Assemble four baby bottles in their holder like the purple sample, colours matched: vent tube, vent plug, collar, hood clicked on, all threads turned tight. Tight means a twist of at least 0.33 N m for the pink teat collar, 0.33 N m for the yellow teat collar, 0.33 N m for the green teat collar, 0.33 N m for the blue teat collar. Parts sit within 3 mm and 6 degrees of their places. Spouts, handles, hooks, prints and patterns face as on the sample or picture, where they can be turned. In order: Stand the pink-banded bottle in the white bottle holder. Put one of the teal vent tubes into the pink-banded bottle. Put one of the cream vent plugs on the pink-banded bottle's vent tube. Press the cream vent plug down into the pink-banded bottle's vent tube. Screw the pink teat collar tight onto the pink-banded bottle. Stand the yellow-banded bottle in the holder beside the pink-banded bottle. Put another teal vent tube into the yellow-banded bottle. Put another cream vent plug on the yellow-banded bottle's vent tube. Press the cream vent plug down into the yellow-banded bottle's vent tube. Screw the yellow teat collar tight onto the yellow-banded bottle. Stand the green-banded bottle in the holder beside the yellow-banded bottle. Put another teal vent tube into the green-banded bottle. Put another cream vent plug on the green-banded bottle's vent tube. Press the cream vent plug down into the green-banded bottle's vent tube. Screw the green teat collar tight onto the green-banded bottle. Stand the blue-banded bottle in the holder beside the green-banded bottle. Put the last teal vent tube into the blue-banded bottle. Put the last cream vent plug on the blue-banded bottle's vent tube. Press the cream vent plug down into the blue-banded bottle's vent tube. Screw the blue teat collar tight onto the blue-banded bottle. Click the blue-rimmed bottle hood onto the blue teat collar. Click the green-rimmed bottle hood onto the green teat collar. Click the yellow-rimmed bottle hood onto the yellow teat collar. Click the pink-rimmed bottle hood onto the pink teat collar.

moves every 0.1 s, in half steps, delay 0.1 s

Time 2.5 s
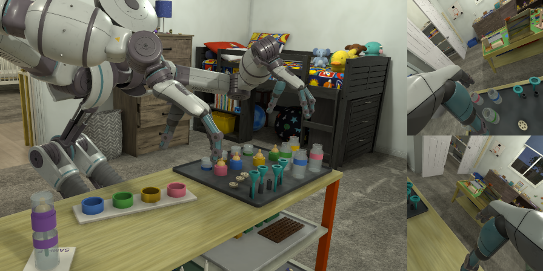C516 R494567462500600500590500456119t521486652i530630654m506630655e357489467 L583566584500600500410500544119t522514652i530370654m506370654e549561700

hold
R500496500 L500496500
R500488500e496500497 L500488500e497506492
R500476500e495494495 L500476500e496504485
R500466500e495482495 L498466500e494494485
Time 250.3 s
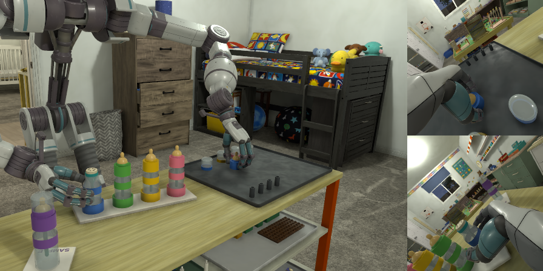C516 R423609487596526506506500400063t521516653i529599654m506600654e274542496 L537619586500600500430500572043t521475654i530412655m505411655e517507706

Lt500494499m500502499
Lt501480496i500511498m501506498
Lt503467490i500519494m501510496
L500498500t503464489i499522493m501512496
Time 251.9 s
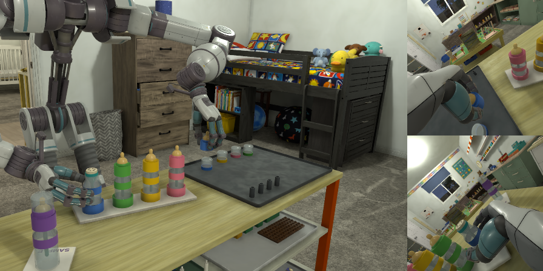C516 R423609487596526506506500400063t521516653i529599654m506600654e274542496 L502591560500600500432500574038t521472653i530414654m505413655e524508686

L409474432e514522401
L409474434500502500500e511520395
L411474434500502500500e506520390
L409476434500504500500e500520387
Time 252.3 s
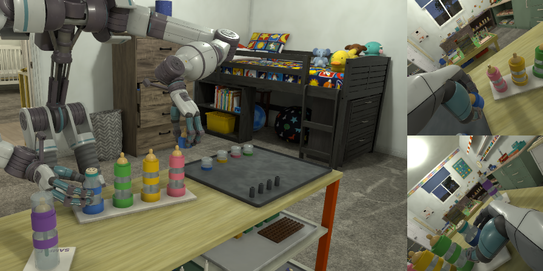C516 R423609487596526506506500400063t521516653i529599654m506600654e274542496 L485586548500600500434500575038t521472653i530414654m505413655e526511670

L409474432500504500500e493518384
L409474432e487516381
L409476434500504500500e479514378
L409478434e475514379
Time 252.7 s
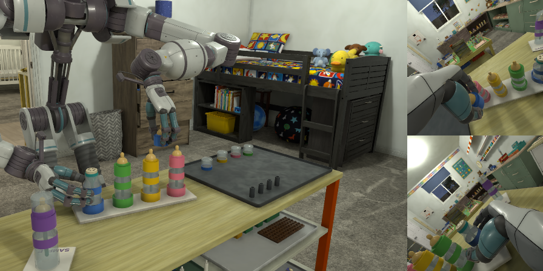C516 R423609487596526506506500400063t521516653i529599654m506600654e274542496 L463580532500600500436500577038t521472653i530414654m505413655e524516638

L411476430500502500500e467512380
L411478428500502500500e461512381
L412482424500504500500e454510384
L416490423500504500500e450510388
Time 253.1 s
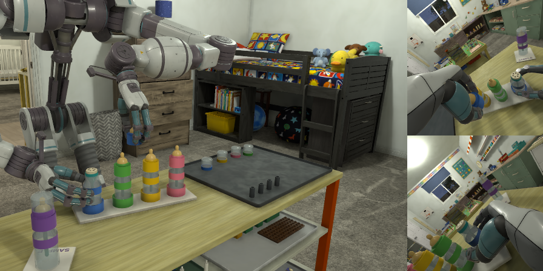C516 R423609487596526506506500400063t521516653i529599654m506600654e274542496 L445576517500600500437500578038t521472653i530414654m505413655e516518613

L423498416e445508395
L430510413498502500500e441512404
L442520411e441514419
L456528415498502500500e447518432
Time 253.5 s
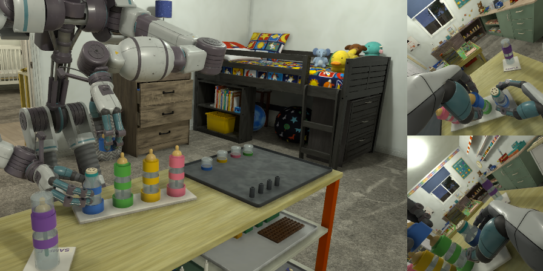C516 R422609487596526506506500400063t521516653i529599654m506600654e274542496 L430577498500600501438500579038t521472653i530414654m505413655e504521592

L472526431e459514451
L482522455
L493510479
L499506496
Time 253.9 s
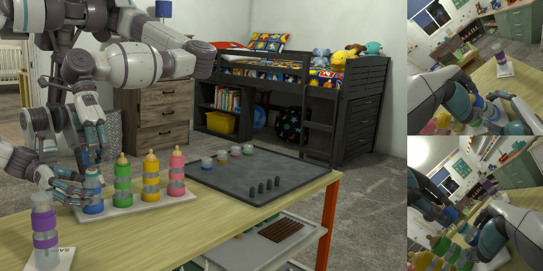C516 R422609486596526506506500400063t521516653i529599654m506600654e274542496 L425582487500600500439500579038t521472653i530414654m505413655e497523584

hold
hold
hold
hold
Rt500505500i500497500m500497500 L500516500
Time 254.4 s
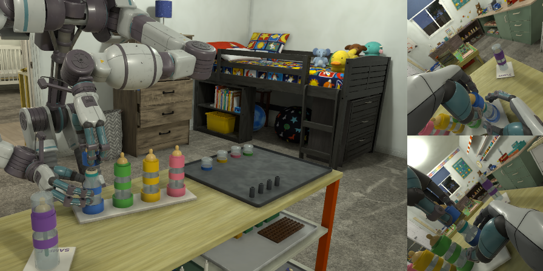C516 R423609487596526506506500400063t521516653i529599654m506600654e274542496 L425582488500600500439500579038t521472653i530414654m505413655e497523584

Rt500506500i500495500m500495500 L498532502
L498538502
Rt500504500i500495500m500495500 L500532500e498512502
Rt500503500i500495500m500495500 L500532500e498508502
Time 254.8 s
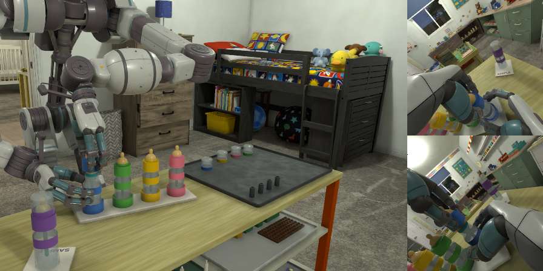C516 R423609487596526506506500400053t522522653i529595654m506595654e274542496 L425588488500600500439500579038t521472653i530414654m505413655e496527585

Rt500503500i500495500 L500528500500504500500
Rt500503500i500496500m500496500 L500516500500522500500
Rt500499500i500499500m500495500 L500506502500544502500
Rt501511498i500493499m500496499 L499506504500572502500e549462541
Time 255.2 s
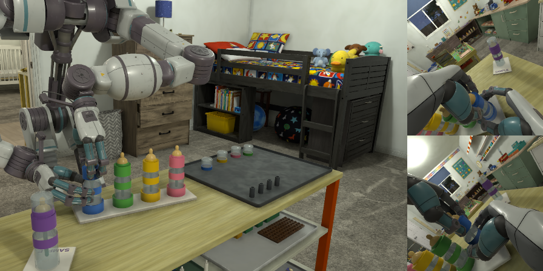C516 R422609486596526506506500400047t522524653i529591655m506591654e274542496 L425592487501600500444501583038t521473653i530414654m505413654e497527586

Rt502525495i500484497m500493498 L501506504500592502500
Rt503536490i500477494m500489496 L501506504500596502500e549436537
Rt503534491 L501506506502594502500
Rt503535490i500476493m500486496 L501504504502580502500
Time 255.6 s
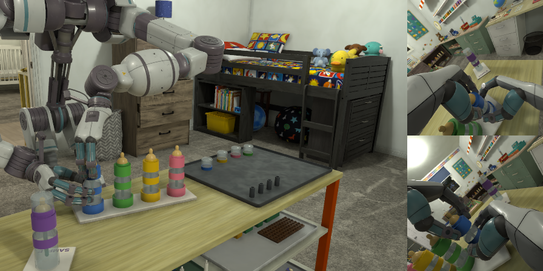C516 R422609487596526506506500400043t522526653i530589654m506590654e274542496 L424592489501600500508500600038t521472653i530414654m505413654e508512594

L502504502499564504500
L502504502499556504500e504438486
L504504503502552502500e496426473
L504504501502550500500
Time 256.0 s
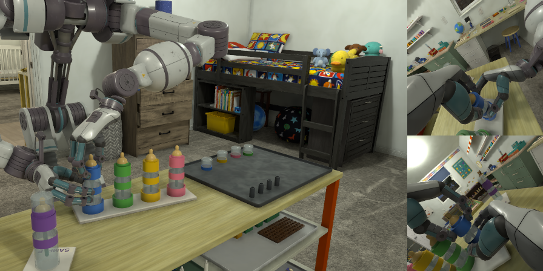C516 R422609487596526506506500400042t522526653i530588654m505589654e274542496 L425592489501600499553500585038t522473653i530414654m505413654e509498592

L502504500502550500500
L502504500502550502500e494542501
L502504500502550502500e492582511
L504504503500556502500e482610510
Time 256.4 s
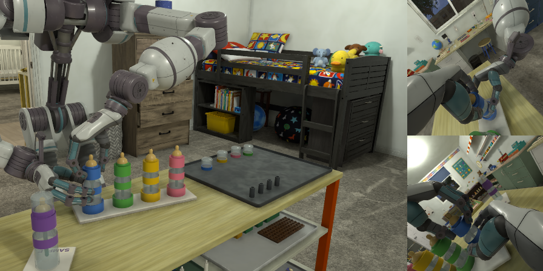C516 R422609487596526506506500400042t522526653i530588654m505589654e274542496 L425592489501600500577500564038t522473653i530414654m505413654e508499590

L502504502500568500500t501463488m502513496e466622499
L504506501502578500500
L504506501502590500500
R500500500500500498500 L504506501502600498500
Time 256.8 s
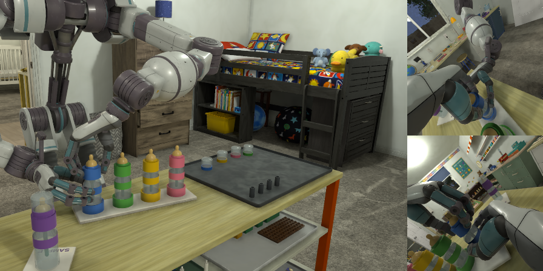C516 R423609487596526506506500400042t522526653i530588654m505589654e274542496 L426592490500600499599500514038t521472653i530414654m506413655e500521587

R500500500 L502506498502604498500
L502504498502604498500e418482411
L502504498502604498500
L503504496502606498500e419470421
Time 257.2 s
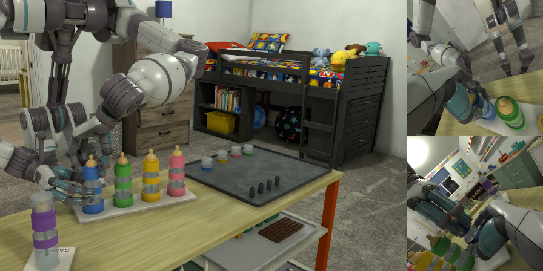C516 R423609487596526506506500400042t522526653i530588654m505589654e274542496 L427592490499600499582500443039t520472653i530414654m506413655e484519570

L503504496500606498500
L501504496501602496500e432466442
L501504496501586496500t504464489
L500504498503564496500
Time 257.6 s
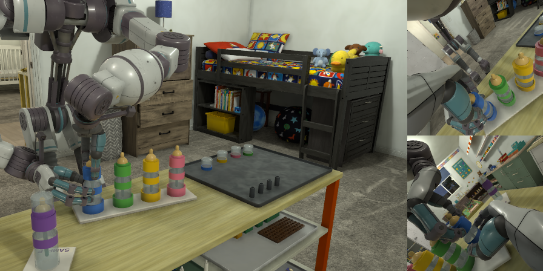C516 R423609487596526506506500400042t522526653i530588654m505589654e274542496 L427592489499600499522499402039t521472653i530414654m506413655e471513558

L500504498500536498500e481502489
L500504500500514498500
hold
hold
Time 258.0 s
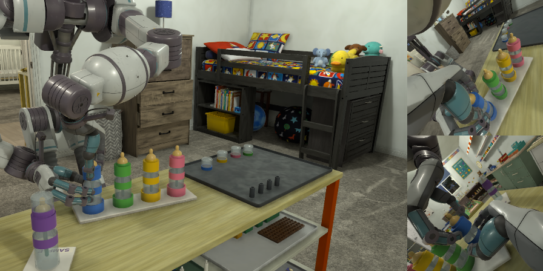C516 R423609487596526506506500400042t522526653i530588654m505589654e274542496 L427592489499600500500500400039t521472653i530414654m506413655e469513557

L500500500500500500500
hold
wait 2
L500502500t503467490i499521494m500513496
Lt501485497i499510498m500506498
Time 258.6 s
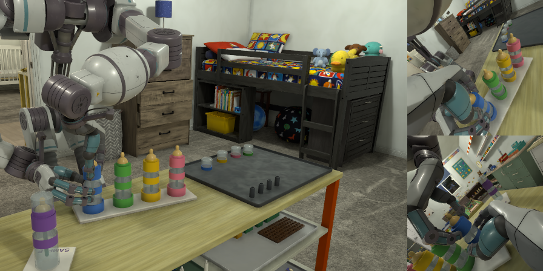C516 R423609487596526506506500400042t522526653i530588654m505589654e274542496 L427592489500600500500500400039t521473653i530414655m505413655e469513557

L500502500500498500500t500501500i500500501m501500500
Li500499500m501499500
L500502500500498500500
L500502500500496500500t500500499i500499499m500499500
L500502500500482500500t500501500i500498500m500498500
